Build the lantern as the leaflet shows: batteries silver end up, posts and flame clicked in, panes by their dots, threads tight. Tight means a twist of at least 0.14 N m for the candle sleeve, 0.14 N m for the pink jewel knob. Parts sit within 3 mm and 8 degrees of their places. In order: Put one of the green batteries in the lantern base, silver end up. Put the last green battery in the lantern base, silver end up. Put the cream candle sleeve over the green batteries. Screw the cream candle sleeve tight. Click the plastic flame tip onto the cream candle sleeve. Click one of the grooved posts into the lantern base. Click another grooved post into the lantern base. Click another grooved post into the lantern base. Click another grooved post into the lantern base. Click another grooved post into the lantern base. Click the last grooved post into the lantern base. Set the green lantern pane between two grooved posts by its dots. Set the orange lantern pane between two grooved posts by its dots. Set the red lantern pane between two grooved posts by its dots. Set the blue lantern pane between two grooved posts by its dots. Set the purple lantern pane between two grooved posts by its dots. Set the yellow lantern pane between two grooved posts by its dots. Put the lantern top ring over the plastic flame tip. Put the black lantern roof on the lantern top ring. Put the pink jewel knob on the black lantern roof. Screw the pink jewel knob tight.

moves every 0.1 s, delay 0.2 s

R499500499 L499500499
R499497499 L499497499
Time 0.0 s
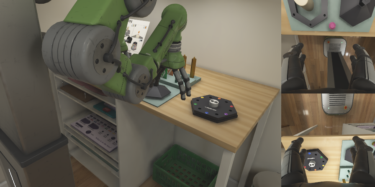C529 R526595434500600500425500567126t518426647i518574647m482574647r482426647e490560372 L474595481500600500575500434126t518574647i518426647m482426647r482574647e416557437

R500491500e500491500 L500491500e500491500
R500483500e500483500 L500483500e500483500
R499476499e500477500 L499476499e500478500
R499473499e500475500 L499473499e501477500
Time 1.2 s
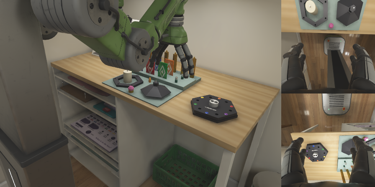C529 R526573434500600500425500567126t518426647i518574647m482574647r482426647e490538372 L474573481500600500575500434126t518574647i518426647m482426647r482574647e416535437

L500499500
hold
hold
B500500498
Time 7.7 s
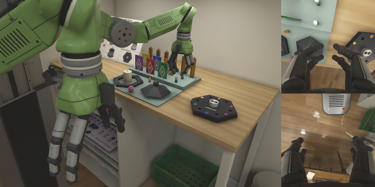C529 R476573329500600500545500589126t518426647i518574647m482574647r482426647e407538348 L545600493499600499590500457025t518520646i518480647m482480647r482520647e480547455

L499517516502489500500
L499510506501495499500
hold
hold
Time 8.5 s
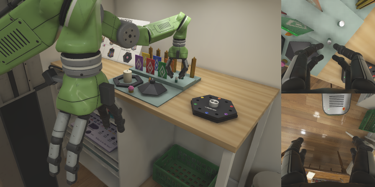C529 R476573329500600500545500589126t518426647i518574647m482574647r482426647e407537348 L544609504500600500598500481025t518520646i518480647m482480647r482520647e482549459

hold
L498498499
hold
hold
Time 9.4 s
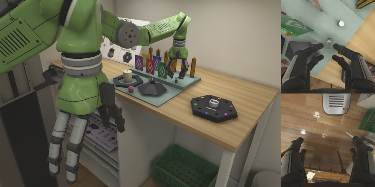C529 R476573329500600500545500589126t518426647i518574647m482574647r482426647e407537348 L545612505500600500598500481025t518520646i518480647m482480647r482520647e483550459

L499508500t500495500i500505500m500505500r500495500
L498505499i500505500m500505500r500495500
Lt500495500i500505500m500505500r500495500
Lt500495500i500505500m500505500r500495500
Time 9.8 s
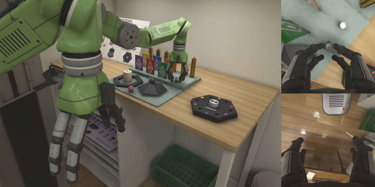C529 R476573329500600500545500589126t518426647i518574647m482574647r482426647e407537348 L545616505500600500598500481017t518516646i518484647m482484647r482516647e483551459

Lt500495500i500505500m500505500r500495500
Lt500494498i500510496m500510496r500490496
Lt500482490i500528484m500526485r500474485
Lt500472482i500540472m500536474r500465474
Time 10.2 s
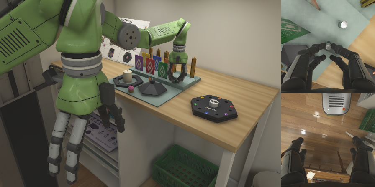C529 R476573329500600500545500589126t518426647i518574647m482574647r482426647e407537348 L545616505500600500598500481011t518513647i518486647m482489647r482511647e483551459

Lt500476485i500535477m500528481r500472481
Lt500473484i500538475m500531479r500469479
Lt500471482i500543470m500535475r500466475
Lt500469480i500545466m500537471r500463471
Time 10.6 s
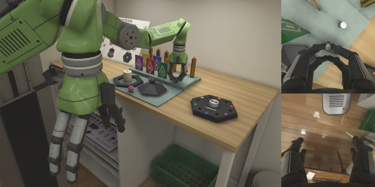C529 R476573329500600500545500589126t518426647i518574647m482574647r482426647e407537348 L545616505500600500598500481007t518511645i518488646m482495643r482505643e483551459

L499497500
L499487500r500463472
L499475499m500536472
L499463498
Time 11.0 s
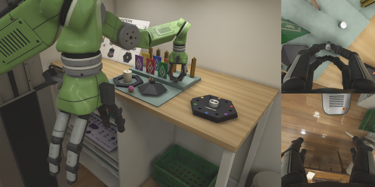C529 R476573329500600500545500589126t518426647i518574647m482574647r482426647e407537348 L545614505500600500598500481007t518511645i518488646m482495643r482504643e483550459

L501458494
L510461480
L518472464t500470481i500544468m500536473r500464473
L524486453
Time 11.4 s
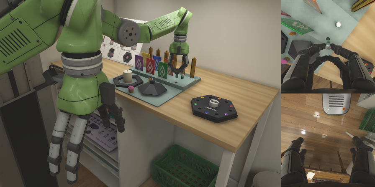C529 R476573329500600500545500589126t518426647i518574647m482574647r482426647e407537348 L546600503501600500598499481007t518511645i518488646m482495643r482504643e483546458

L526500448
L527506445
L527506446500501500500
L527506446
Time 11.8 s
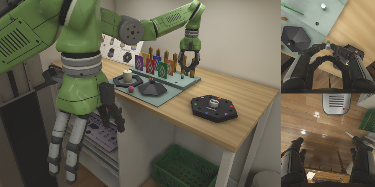C529 R476573329500600500545500589126t518426647i518574647m482574647r482426647e407537348 L559596480500600500598500481007t518511645i518488646m482495643r482504643e489545451

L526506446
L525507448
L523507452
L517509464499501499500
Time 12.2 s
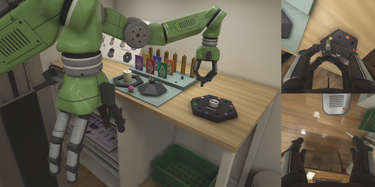C529 R476573329500600500545500589126t518426647i518574647m482574647r482426647e407537348 L570599460499600501598501480007t518511645i518488646m482495643r482504643e497545444

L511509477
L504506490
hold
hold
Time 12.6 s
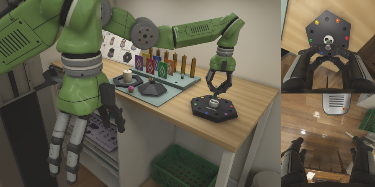C529 R476573329500600500545500589126t518426647i518574647m482574647r482426647e407537348 L578603446499600500598501479007t518511645i518488646m482495643r482504643e501544440

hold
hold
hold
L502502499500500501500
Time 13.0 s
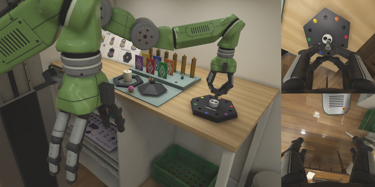C529 R476573329500600500545500589126t518426647i518574647m482574647r482426647e407537348 L578603447500600500598500479007t518511645i518488646m482495643r482504643e501545440

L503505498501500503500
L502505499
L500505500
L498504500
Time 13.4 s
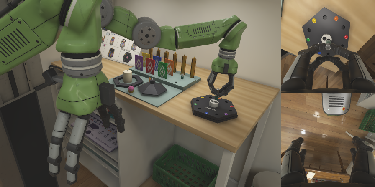C529 R476573329500600500545500589126t518426647i518574647m482574647r482426647e407537348 L579605446497600501598503479007t518511645i518488646m482495643r482504643e504543440

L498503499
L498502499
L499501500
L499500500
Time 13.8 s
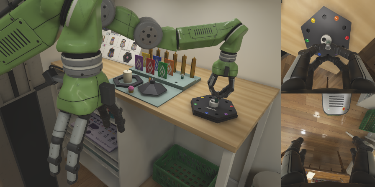C529 R476573329500600500545500589126t518426647i518574647m482574647r482426647e407537348 L579607446497600501598503479007t518511645i518488646m482495643r482504643e504544440

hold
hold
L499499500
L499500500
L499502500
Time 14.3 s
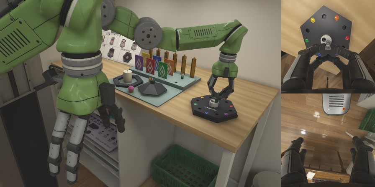C529 R476573329500600500545500589126t518426647i518574647m482574647r482426647e407537348 L579608446497600501598503479007t518511645i518488646m482495643r482504643e504544440

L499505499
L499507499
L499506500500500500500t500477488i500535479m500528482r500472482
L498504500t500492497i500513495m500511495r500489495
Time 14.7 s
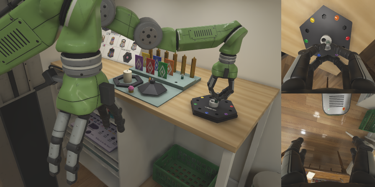C529 R476573329500600500545500589126t518426647i518574647m482574647r482426647e407537348 L579610446497600501598503479007t518511645i518488646m482495643r482504643e504545440

L498503500t500501500i500500501m500500501r500500501
Lt500501500i500499500m500499500r500501500
Lt500501499i500499499m500499499r500501499
Lt500502499i500499499m500499499r500501499
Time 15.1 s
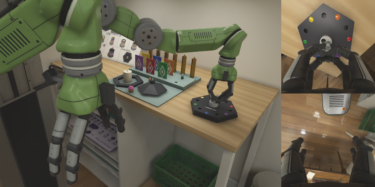C529 R476573329500600500545500589126t518426647i518574647m482574647r482426647e407537348 L579612446497600501598503479011t518513646i518486647m482493645r482507645e504545440

Lt500503499i500497499m500498499r500502499
hold
L499498500t500501500m500496500r500504500
L499489500500500498500t500501501i500498501m500493502r500507502
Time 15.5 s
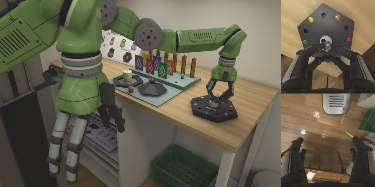C529 R476573329500600500545500589126t518426647i518574647m482574647r482426647e407537348 L579612446497600501598503479017t518516645i518484646m482491643r482509643e504545440

L498477500499500497500m500493503r500508503
L497466503499500498500t500501502m500494503
L496459508t500501501r500504501
L492466524500497500500m500498501r500502501
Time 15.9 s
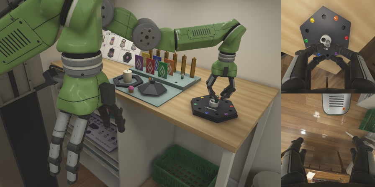C529 R476573329500600500545500589126t518426647i518574647m482574647r482426647e407537348 L579601447500600500598500479020t518518646i518482647m482484646r482516646e502544440

L487479540500495500500t500502500i500498500m500497500r500503501
L484494551500494501500
L484503554500494501500r500502500
L483508554500494501500
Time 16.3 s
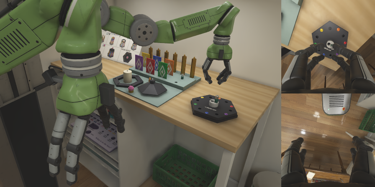C529 R476573329500600500545500589126t518426647i518574647m482574647r482426647e407537348 L573594465500600500599500486023t518519647i518480647m482481646r482519647e499542446

L483509554501494500500
L483508553501493500500
L483507553501493500500
L483508553501494500500
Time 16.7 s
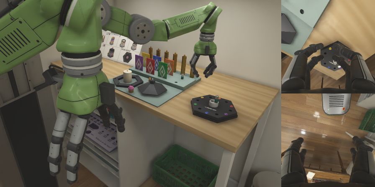C529 R476573329500600500545500589126t518426647i518574647m482574647r482426647e407537348 L566598485500600500600500495024t518520647i518480647m482480646r482520647e496543455

L483509553501494500500
L484511550500494500500
L486514544500495500500
L490517529501496499500
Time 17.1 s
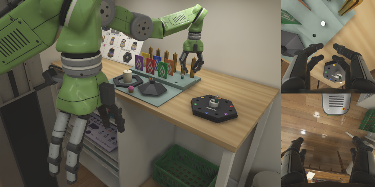C529 R476573329500600500545500589126t518426647i518574647m482574647r482426647e407537348 L558603510500600499600500505024t518520647i518480647m482480646r482520647e495542465

L494517514
L497510504
L499502500
hold
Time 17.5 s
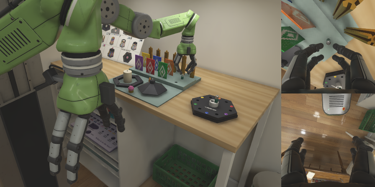C529 R476573329500600500545500589126t518426647i518574647m482574647r482426647e407538348 L556609516500600499600500508024t518520647i518480647m482480646r482520647e495543469

hold
L499505500
L499511500
L499513499
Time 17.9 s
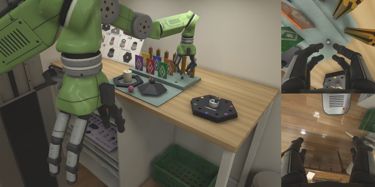C529 R476573329500600500545500589126t518426647i518574647m482574647r482426647e407537348 L556611516500600500600500508024t518520647i518480647m482480646r482520647e495543469

L499511499500500500500t500497500i500503500m500503500r500497500
L498508499t500495500i500505500m500505500r500495500
L498504499t500495500i500505500r500495500
Lt500495500i500505500m500505500r500495500
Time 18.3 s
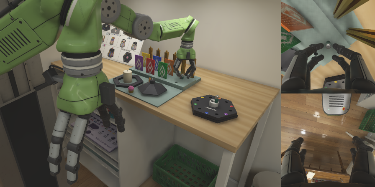C529 R476573329500600500545500589126t518426647i518574647m482574647r482426647e407537348 L556616516500600500600500507017t518516647i518483647m482483647r482517647e495544469

L499499500t500495500i500505500m500505500r500495500
L499499500i500505500m500505500r500495500
Lt500488494i500519491m500517492r500483492
Lt500476486i500535478m500532480r500468480
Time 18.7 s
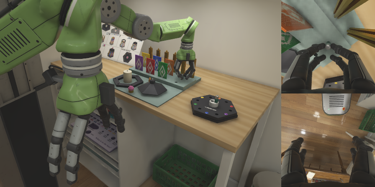C529 R476573329500600500545500589126t518426647i518574647m482574647r482426647e407537348 L556616516500600500600500507011t518513647i518486647m482488647r482512647e495544469

Lt500474484i500537476m500531479r500469479
Lt500476486i500533479m500525483r500475483
Lt500476486i500535478m500526483r500474483
Lt500475485i500536476m500527481r500472481
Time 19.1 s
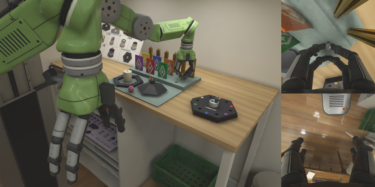C529 R476573329500600500545500589126t518426647i518574647m482574647r482426647e407537348 L556616516500600500600500507007t518511646i518488646m482495643r482505643e495544469

Li500537476m500528481
Li500537475r500471480
Lt500474484m500528480
L499493500i500538475m500529480
L499482500
L499471499
L498464498
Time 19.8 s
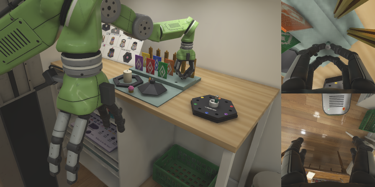C529 R476573329500600500545500589126t518426647i518574647m482574647r482426647e407537348 L556613516500600500600500508007t518511646i518488646m482495643r482505643e495544469

L501461490500498500500i500539473m500529479r500470479
L506461477500493501500
L511470463500488501500
L515487451499484500500
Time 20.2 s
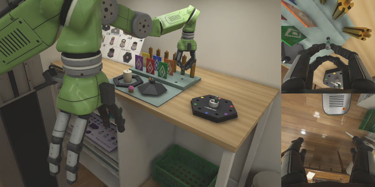C529 R476573329500600500545500589126t518426647i518574647m482574647r482426647e407537348 L557599513501600500599499510007t518511646i518488646m482495643r482505643e495541467

L516499445499482500500
L516502445500482501500
L516502446500482500500
L516502446499482500500
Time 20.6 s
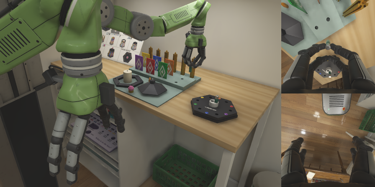C529 R476573329500600500545500589126t518426647i518574647m482574647r482426647e407537348 L565595490500600501593500537007t518511646i518488646m482495643r482505643e496543457

L515503446499482500500
L516502446499483499500
L515505448499482499500
L514509451500482500500
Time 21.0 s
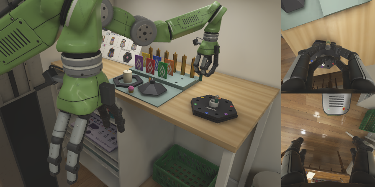C529 R476573329500600500545500589126t518426647i518574647m482574647r482426647e407537348 L574596467500600500580500560007t518511646i518488646m482495643r482505643e500545448

L510512462500486500500
L506515478
L502513490
L499506498499500499500
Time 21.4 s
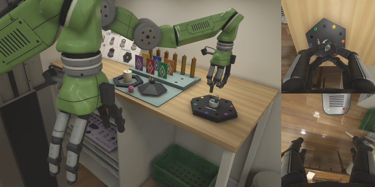C529 R476573329500600500545500589126t518426647i518574647m482574647r482426647e407537348 L579602451499600501567500574007t518511645i518488646m482495643r482505643e503546442

hold
hold
hold
hold
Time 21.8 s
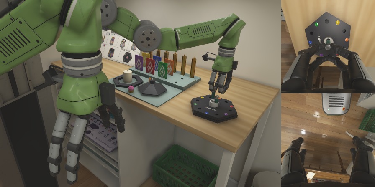C529 R476573329500600500545500589126t518426647i518574647m482574647r482426647e407537348 L579603450500600500567500574007t518511645i518488646m482495643r482505643e503547442

L500502500499500501500
L500504500498500502500
L500505500499500502500
L499506500
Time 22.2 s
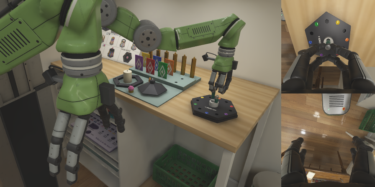C529 R476573329500600500545500589126t518426647i518574647m482574647r482426647e407537348 L580605450498600498567502574007t518511645i518488646m482495643r482505643e504546442

L498504500
L498502500
L498502500
L499502499
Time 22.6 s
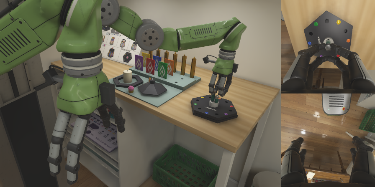C529 R476573329500600500545500589126t518426647i518574647m482574647r482426647e407537348 L580607450497600498567503574007t518511645i518488646m482495643r482505643e505546442

hold
hold
hold
hold
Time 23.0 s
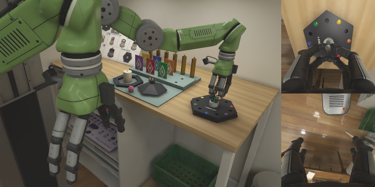C529 R476573329500600500545500589126t518426647i518574647m482574647r482426647e407537348 L580608450497600498567503574007t518511645i518488646m482495643r482505643e505546442

L498499500
L497498500
hold
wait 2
L499503500
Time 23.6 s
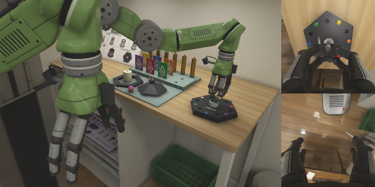C529 R476573329500600500545500589126t518426647i518574647m482574647r482426647e407537348 L580608450498600498567503574007t518511645i518488646m482495643r482505643e504547442

L499506500
L498506500
L498505499t500479489i500532481m500524485r500476485
L499505499t500493497i500512495m500509496r500491496
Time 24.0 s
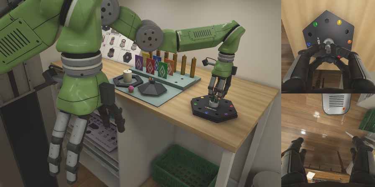C529 R476573329500600500545500589126t518426647i518574647m482574647r482426647e407537348 L580610450497600498567503574007t518511645i518488646m482495643r482505643e505547442

L499503500t500501500i500499500m500499500r500501500
Lt500501500
Lt500501500i500499500m500499500r500501500
Lt500502500i500499500m500499500r500501500
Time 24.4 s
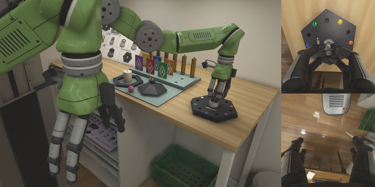C529 R476573329500600500545500589126t518426647i518574647m482574647r482426647e407537348 L580612450497600498567503574012t518513646i518485647m482493643r482507644e505547442

Lt500503500i500497500m500497500r500503500
hold
Lm500495501r500505501
Lt500502500m500493502r500506502
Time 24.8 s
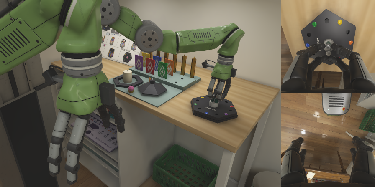C529 R476573329500600500545500589126t518426647i518574647m482574647r482426647e407537348 L580612450497600498567503574017t518516646i518483647m482491643r482509644e505547442

L498491499501500499500i500499500m500493502r500507502
L498479499502500498500m500495502r500505502
L496466501m500497501r500504501
L493456505501500499500m500498501
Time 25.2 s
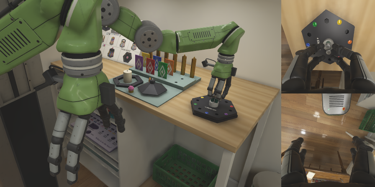C529 R476573329500600500545500589126t518426647i518574647m482574647r482426647e407537348 L580608450499600500567501574020t518518646i518482647m482484646r482516646e503547442

L483454513
L472457522t500502500i500498500m500498500r500502500
L463468529t500507500i500493500m500492500r500507500
L458481535t500513500i500488500m500487500r500512500
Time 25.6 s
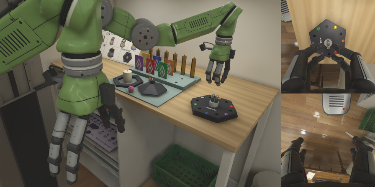C529 R476573329500600500545500589126t518426647i518574647m482574647r482426647e407537348 L571587457501600501567499574022t518519646i518481647m482482646r482519646e498545443

L455492538t500512500i500488500m500488500r500512500
L454499538500499502500
L454504538
L454506539
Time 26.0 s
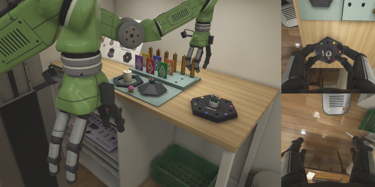C529 R476573329500600500545500589126t518426647i518574647m482574647r482426647e407537348 L552584472501600500566499575048t518532646i518469647m482469646r482531646e484546447

L454507539500500501500
L453507539
L452506537
L451506536
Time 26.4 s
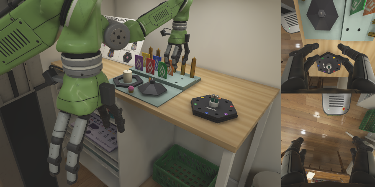C529 R476573329500600500545500589126t518426647i518574647m482574647r482426647e407537348 L534587486501600500566499575049t518532646i518468647m482468646r482532646e471548448

L450507535
L450507534
L450507534
L450508534
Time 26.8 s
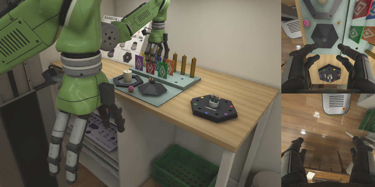C529 R476573329500600500545500589126t518426647i518574647m482574647r482426647e407537348 L513590501501600500566499575049t518532646i518468647m482468646r482532646e462549447

L451511534500499501500
L453514532
Re500501500 L459517528e494498504
L467521523
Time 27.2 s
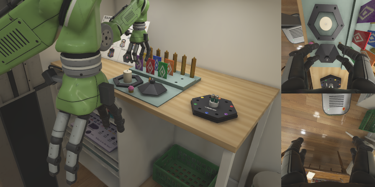C529 R476573329500600500545500589126t518426647i518574647m482574647r482426647e407537348 L492594514501600499565500576049t518532646i518468647m482468646r482532646e458550448

L477522515
L486522508
L493515503
hold
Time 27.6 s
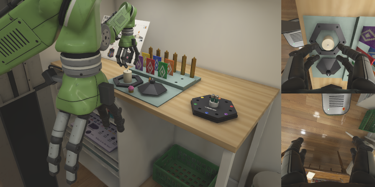C529 R476573329500600500545500589126t518426647i518574647m482574647r482426647e407538348 L482603521500600499565500576049t518532646i518468647m482468646r482532646e457551450

L499501500
hold
hold
hold
hold
